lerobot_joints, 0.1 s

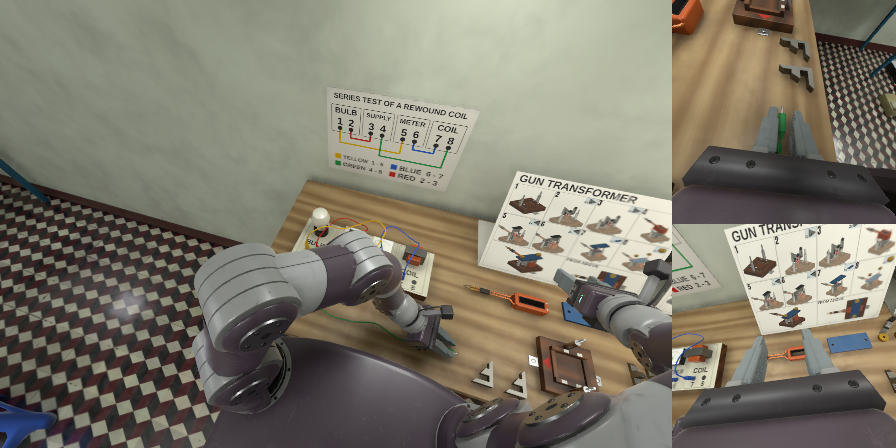R joints 46 -4 38 119 110 38 32, 415 -375 245, 79 1 -61, 1 -100 0, 49. L joints -41 20 84 59 111 44 21, 272 -191 28, -10 -78 -61, -99 11 1, 20. Torso joints 716. Base. Camera 12 21 784, 58 19 -80, 31 -95 0
{"right_j1.pos": 46.5, "right_j2.pos": -4.2, "right_j3.pos": 38.5, "right_j4.pos": 119.3, "right_j5.pos": 109.9, "right_j6.pos": 38.0, "right_j7.pos": 31.7, "right_grip.pos": 53, "left_j1.pos": -41.2, "left_j2.pos": 20.1, "left_j3.pos": 84.4, "left_j4.pos": 59.1, "left_j5.pos": 111.1, "left_j6.pos": 44.4, "left_j7.pos": 20.6, "left_grip.pos": 21, "t1.pos": 716.4, "forward.pos": 0.0, "left.pos": 0.0, "turn_left.pos": 0.0}

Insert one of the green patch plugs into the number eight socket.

{"right_j1.pos": 46.4, "right_j2.pos": -4.2, "right_j3.pos": 38.5, "right_j4.pos": 119.3, "right_j5.pos": 109.9, "right_j6.pos": 37.9, "right_j7.pos": 31.7, "right_grip.pos": 53, "left_j1.pos": -41.2, "left_j2.pos": 21.1, "left_j3.pos": 85.0, "left_j4.pos": 57.8, "left_j5.pos": 112.1, "left_j6.pos": 44.6, "left_j7.pos": 19.1, "left_grip.pos": 21, "t1.pos": 716.4, "forward.pos": 0.0, "left.pos": 0.0, "turn_left.pos": 0.0}
